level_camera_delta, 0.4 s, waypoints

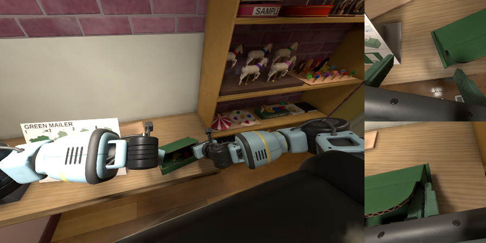R 71 517 403, -34 60 73, 90 -1 43, 2. L -136 420 274, -22 83 52, 94 31 -11, 106. Base. Camera 634, 0 67 75, 100 0 0

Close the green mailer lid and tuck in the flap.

R500501501499500500498 L583475554486516507500 B500500500
